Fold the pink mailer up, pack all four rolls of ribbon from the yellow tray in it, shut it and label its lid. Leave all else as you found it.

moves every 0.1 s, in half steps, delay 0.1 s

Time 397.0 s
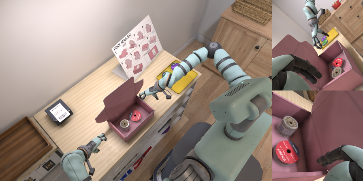C557 R519747399499600500400499500080t513489603i517586605m504590605e605681433 L452728319513597522451526417048t513490605i518431605m504430605e478705236

R593496587503492499500
R587498593504488501500
R580500600507486500500
R571502607509482501500
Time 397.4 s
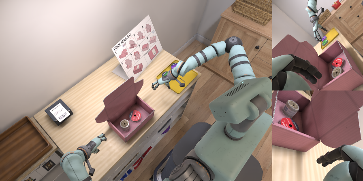C557 R538747420498600504400499492080t513489603i517586605m504590605e629676435 L452728319513597522451526417048t513490605i518431605m504430605e478705236

R565502609511478502500
R562500610513476502500
R562500610513476502500
R560500609512476503500
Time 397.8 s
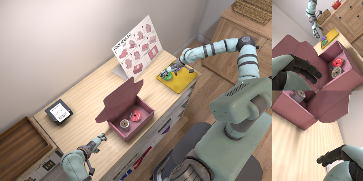C557 R552747445495599512403498474080t513489603i517586605m504590605e642676433 L452728319513597522451526417048t513490605i518431605m504430605e478705236

R562500610512474503500
R562500610512474503500
R558500605512476503500
R547500588512480503500
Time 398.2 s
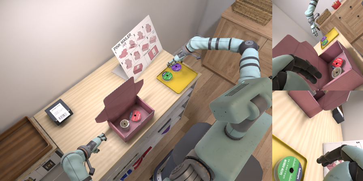C557 R565748469489598519410498456080t513489603i517586605m504590605e645683432 L452728319513597522451526416048t513490605i518431605m504430605e478705236

R537498567511486502500
R520498535506492499500
hold
hold
